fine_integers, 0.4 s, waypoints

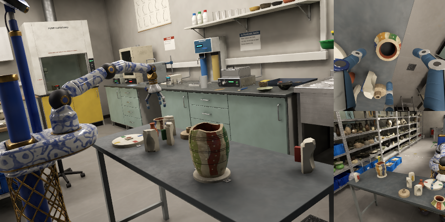R 709 102 165, 5 -2 -100, 94 -33 6, 116, tips 0 -66 147, 57 33 147, -57 33 147. Base. Camera -273 -1529 499, 53 82 -20, 82 -56 -13
70912,10232,16465,25258,17866,511,11556,0,-6550,14703,5714,3279,14678,-5703,3313,14656,0,0,0

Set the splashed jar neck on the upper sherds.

70822,10037,5279,25328,17919,515,11624,0,-6567,14700,5752,3320,14674,-5732,3338,14650,-3,6,2
